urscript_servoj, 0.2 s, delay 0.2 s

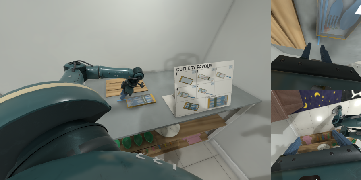R joints 12 135 -42 115 -41 53 104, 286 -481 166, 8 16 -98, -87 49 1, 107. L joints 66 71 -79 105 -109 110 -8, 349 451 49, -33 39 -86, -67 -74 -8, 31. Torso joints 328. Base. Head 45 40. Camera 89 60 486, 54 54 -64, 71 -71 0
servoj([0.2163, 2.3494, -0.7284, 2.0068, -0.7211, 0.9259, 1.8092]) # right
rq_move(6) # right
servoj([1.1527, 1.2418, -1.3750, 1.8262, -1.9070, 1.9278, -0.1398]) # left
rq_move(182) # left
set_torso([0.328])
set_base([0.000, 0.000, 0.0000])
set_head([0.7863, 0.6978])

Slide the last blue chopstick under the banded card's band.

servoj([1.1246, 1.3881, -1.3897, 2.0594, -2.0804, 1.7646, -0.2688]) # left
set_base([0.000, 0.000, 0.0002])
